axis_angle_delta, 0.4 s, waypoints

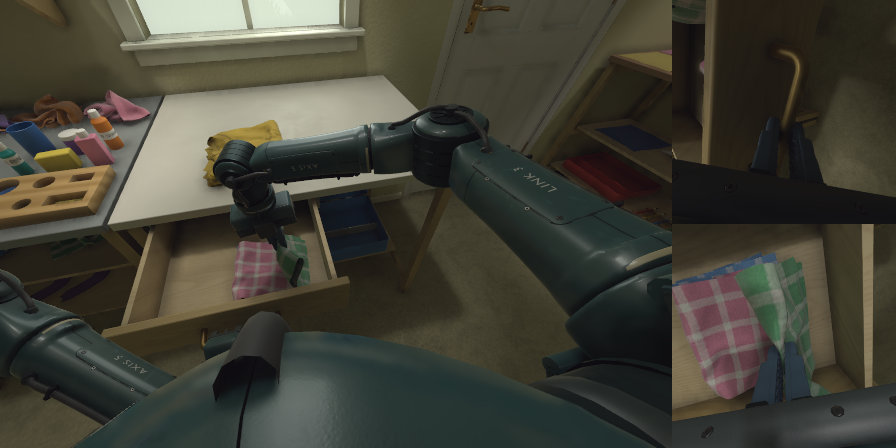R 463 19 778, -1 -14 -99, 0 -99 14, 5. L 302 114 717, 71 1 -71, -71 -1 -71, 12. Base. Head -14 48. Camera 106 -18 1223, 64 -16 -75, -24 -97 0

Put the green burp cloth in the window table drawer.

right position: 0.0 3.3 -2.4; rotation: -0.99 -0.13 -0.03 1.8; gripper: 0.2
left position: -0.4 -0.1 0.3; rotation: 0.03 0.21 -0.98 0.5; gripper: 0.0
base: 0.0 0.0 0.0
